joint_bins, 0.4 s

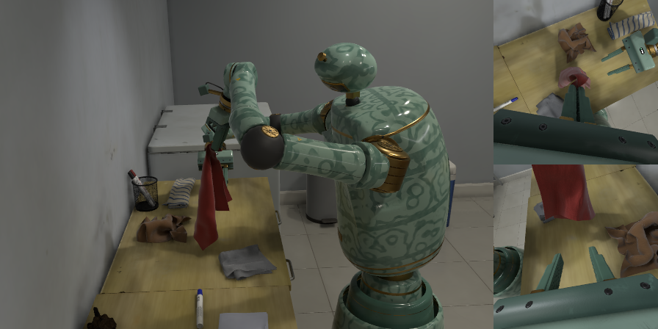R joints 75 55 -58 106 132 -78 -27, 520 -147 874, 0 74 -67, 100 -1 -1, 44. L joints 121 22 -72 105 129 -113 85, 508 11 1059, 33 -25 -91, -61 -80 0, 2. Torso joints 184. Base. Camera 476 1404 1482, -3 -94 -33, -100 4 -3

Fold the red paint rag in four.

129 127 129 128 130 129 128 103 148 120 107 128 128 131 181 2 128 128 128 128
